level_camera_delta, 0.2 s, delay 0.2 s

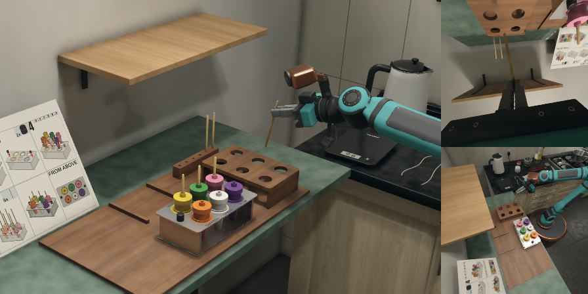R 179 737 1754, -82 29 49, -48 10 -87, 4. Camera 1885, 2 43 90, 100 -4 0

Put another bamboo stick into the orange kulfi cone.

R471465457482502490496
